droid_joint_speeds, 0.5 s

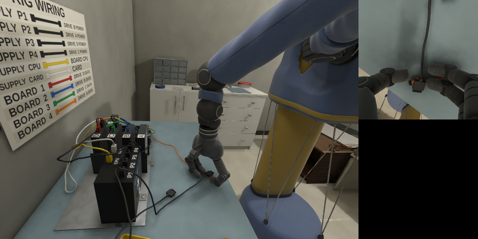R joints 111 27 118 115 54 5 -87, 353 -744 808, 4 9 -99, -76 -64 -9, 33, tips 0 -29 159, 15 27 161, -15 27 160. Torso joints 685. Base. Camera 787 -902 1231, -91 9 -41, 7 100 7

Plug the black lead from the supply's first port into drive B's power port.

[0.00, -0.01, -0.01, 0.05, -0.01, -0.06, -0.02, 0.75, 0.000, -0.004, 0.000, 0.000, 0.004, 0.000, 0.000, 0.006, 0.000, 0.000, 0.000, 0.000, 0.000]
